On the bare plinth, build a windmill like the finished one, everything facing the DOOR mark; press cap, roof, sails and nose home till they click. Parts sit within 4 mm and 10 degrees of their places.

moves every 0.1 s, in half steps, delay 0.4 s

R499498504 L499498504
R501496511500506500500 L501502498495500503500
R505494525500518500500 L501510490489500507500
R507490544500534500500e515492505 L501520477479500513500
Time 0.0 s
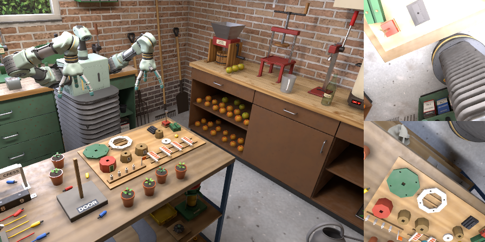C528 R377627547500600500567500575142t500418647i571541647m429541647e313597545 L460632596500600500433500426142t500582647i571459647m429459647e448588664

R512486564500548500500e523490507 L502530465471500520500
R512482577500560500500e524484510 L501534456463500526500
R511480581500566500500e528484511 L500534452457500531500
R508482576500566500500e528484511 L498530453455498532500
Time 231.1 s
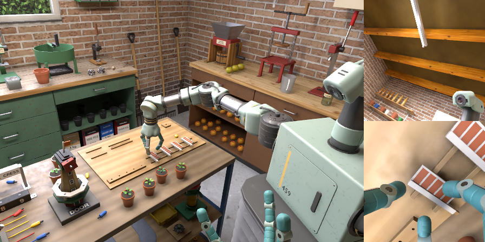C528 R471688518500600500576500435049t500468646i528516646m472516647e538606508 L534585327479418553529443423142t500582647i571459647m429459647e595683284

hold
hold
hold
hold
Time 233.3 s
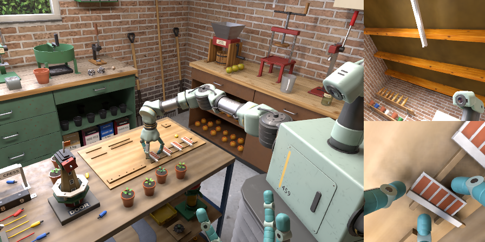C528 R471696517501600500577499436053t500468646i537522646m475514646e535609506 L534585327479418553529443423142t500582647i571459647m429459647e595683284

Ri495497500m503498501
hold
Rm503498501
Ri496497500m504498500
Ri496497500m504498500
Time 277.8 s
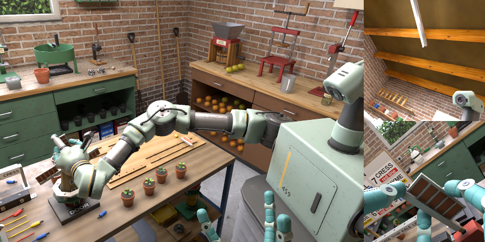C528 R408623425434501575530592525041t500468646i529518647m483510648e491597430 L534585327480418553529443423142t500582647i571459647m429459647e595683284

R505508504
hold
hold
hold
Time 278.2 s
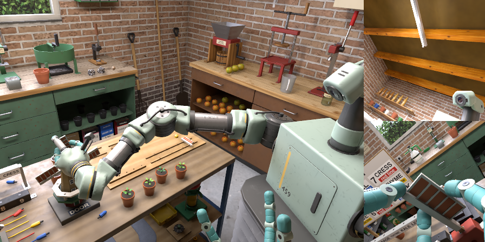C528 R409625425434501575530592525041t500468646i529518647m483510648e491598431 L534585327480418553529443423142t500582647i571459647m429459647e595683284

hold
R506506502t500500501i497497499m504498498
R507516504i496496498m506497497
R509524505t500501502i494495498m509497496
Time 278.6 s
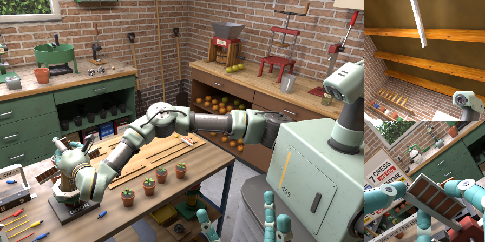C528 R409626425434501575530592525042t500468646i529518647m483510648e491599431 L534585327480418553529443423142t500582647i571459647m429459647e595683284

R508528507500500500500t500504501i492496498m511498496
R508528507t500508499i490499498m512501496
R506526508t500514495i488502497m514504496
hold
R504522507
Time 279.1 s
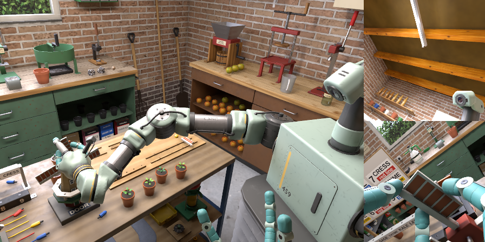C528 R409628425434500575529592525043t500463649i530514647m483506646e491600431 L534585326480417553530444423142t500582647i571459647m429459647e595683284

Rt500513496i497505500m502507500
Rt500519494i495507500m503510500
Rt500525492i493508500m505513500
Rt500530490i491505500m508511500
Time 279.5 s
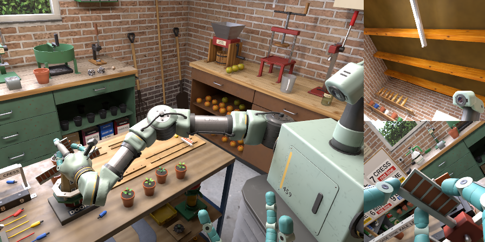C528 R410629425434499575528592526043t500461648i530514646m484505646e491601431 L535585326480417553530444423142t500582647i571459647m429459647e595683284

Rt500530489i490500499m510506499
Rt500530488i489494498m512499497
R503520509t500518494i494495498m508498497
R502510507t500502500i499499500m501499500
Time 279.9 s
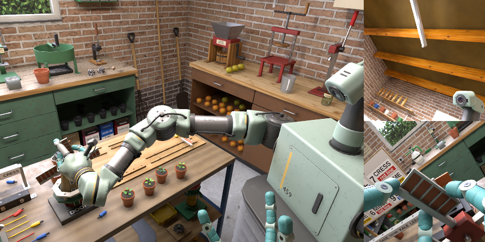C528 R410629425434499575528593526048t500462647i529521648m482514648e491601431 L534585326480417553530444423142t500582647i571459647m429459647e595683284

R499500504t500498501i501502500m499501500
R498486501t500499500i502503500m498503500
R493478496504500495500t500499499i503504499m497504499
R486480485512500487500t500496499i505503499m493505499
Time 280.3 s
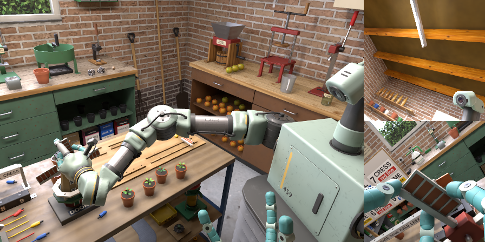C528 R410629425434500575528593525049t500461647i529520648m482513649e491601431 L534585326480417553530444423142t500582647i571459647m429459647e595683284

R480490477522500475500t500494499i506501499m484507498
R476504470531500466500t500498500i504498500m485505499
R477512474535500462500t500503500
R481512480531500468500i500498500m496500500
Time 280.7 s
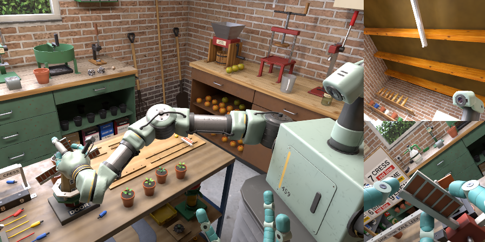C528 R408627425434501575532591527057t500458647i533524647m478517648e491600429 L534585327480418553529443423142t500582647i571459647m429459647e595683284

R487506488522500477500
R495502494
hold
hold
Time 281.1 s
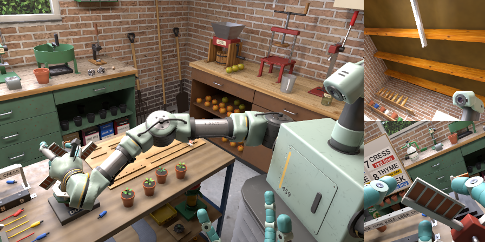C528 R403629420435500576549576542069t500458647i537522647m464522647e491602420 L534585326479417553529444423142t500582647i571459647m429459647e595683284

hold
hold
hold
hold
hold
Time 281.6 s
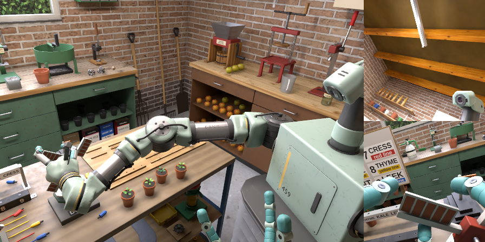C528 R402629419435500576553571546068t500458647i536522647m464521647e491604417 L534585327480417553529443423142t500582647i571459647m429459647e595683284

R519496487
R537500474
R564512476494500498500
R588526493488502498500
R608540525480504498500
R616550552473506498500e497496597
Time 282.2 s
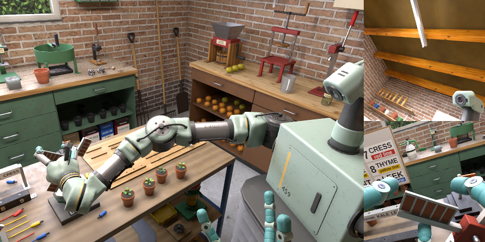C528 R404629417435500576553572546068t500458647i536522647m464521647e491603418 L534585327480418553529443423142t500582647i571459647m429459647e595683284

R619556576470506497500e504472597 Le498500501
R617556588468508496500
R616554598468508494500
R610552605466510494500
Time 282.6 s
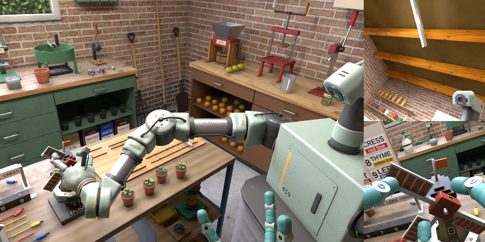C528 R420636419435508576554575538068t500458647i536522647m464521647e491602430 L534585326480417553529444423142t500582647i571459647m429459647e595683284

R606550612466510494500
R600548618465510491500
R596546624465510491500e559520656
R591542626463510491500
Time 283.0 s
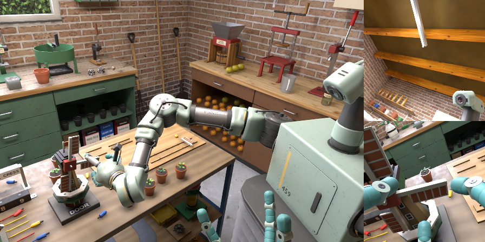C528 R439646434437524574557579522068t500458647i536522647m464521647e493595447 L534585327480418553529443423142t500582647i571459647m429459647e595683284

R586542629463508491500
R582540630466508489500
R579536633466508488500
R574532634466508488500
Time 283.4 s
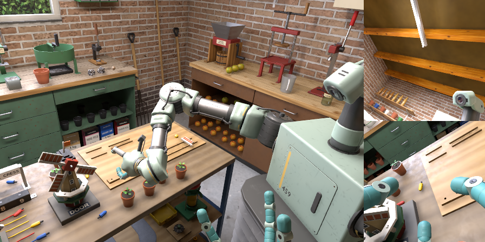C528 R455655454443542570561579502068t500458647i536522647m464521647e503596473 L534585327480418553529443423142t500582647i571459647m429459647e595682284

R572530635464506487500
R569530636464506487500
R569530638465506485500
R567530638465506483500
